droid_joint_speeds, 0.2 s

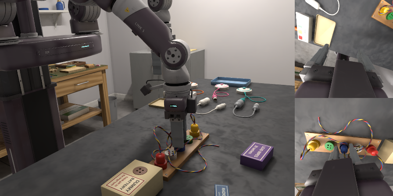R joints -13 72 15 48 -1 43 2, 579 -69 42, 2 -1 -100, 21 -98 1, 36. L joints -5 26 22 106 0 25 12, 422 160 182, 0 0 -100, 13 -99 0, 94. Torso joints 791. Camera 816 -615 341, -49 82 -29, 87 50 -6

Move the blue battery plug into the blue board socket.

[0.01, -0.38, 0.06, 0.25, 0.00, 0.07, -0.01, 0.62, 0.00, 0.00, 0.00, 0.01, 0.00, 0.00, 0.00, 0.00, 0.000]
